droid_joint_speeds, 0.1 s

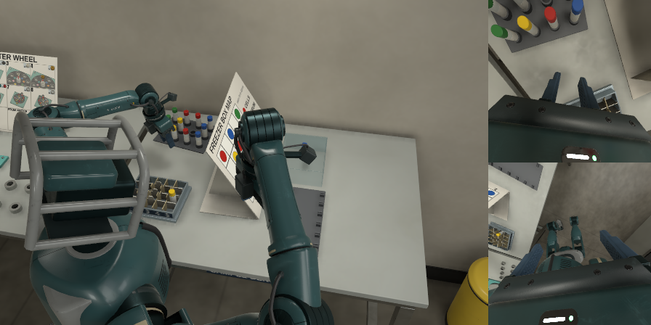R joints 135 33 -83 94 -46 115 -106, 328 -128 447, 0 0 -100, 0 -100 0, 110. L joints 80 100 -83 100 -91 75 11, 359 565 108, 21 3 -98, 19 -98 1, 35. Torso joints 407. Base. Camera 37 -637 1122, 33 66 -68, 88 -47 -2

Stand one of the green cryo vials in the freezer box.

[0.00, 0.01, 0.00, 0.01, 0.01, 0.00, 0.01, 0.00, -0.07, -0.31, 0.06, -0.94, 0.07, -0.08, -0.50, 0.68, 0.000, 0.000, 0.000, 0.00]
